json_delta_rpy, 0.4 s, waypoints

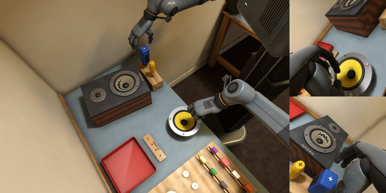R 496 -229 254, 0 0 -100, 94 33 0, 64, tips 16 6 123, 27 87 125, 6 87 125, -16 88 121. L 321 158 159, 1 0 -100, -100 8 -1, 4, tips 17 -32 107, 25 -61 109, 6 -44 75, -13 -41 67. Base. Camera 558 442 928, -2 -48 -87, -98 19 -9

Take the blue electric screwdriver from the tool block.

{"right": {"position": {"x": -1.5, "y": 0.6, "z": -14.9}, "grip": 0.68, "thumb": {"thumb_x": 0.0, "thumb_y": -0.4, "thumb_z": 0.7}, "index": {"index_x": 0.4, "index_y": 0.0, "index_z": 0.0}, "middle": {"middle_x": 0.0, "middle_y": -0.2, "middle_z": 0.0}, "ring": {"ring_x": 0.1, "ring_y": 0.2, "ring_z": 0.0}}, "left": {"position": {"x": 0.2, "y": -0.4, "z": 0.0}, "thumb": {"thumb_x": 0.1, "thumb_y": -0.1, "thumb_z": 0.0}, "index": {"index_x": -0.6, "index_y": -0.1, "index_z": -0.1}, "middle": {"middle_x": 0.0, "middle_y": 0.0, "middle_z": 0.1}, "ring": {"ring_x": -0.1, "ring_y": 0.0, "ring_z": 0.1}}}
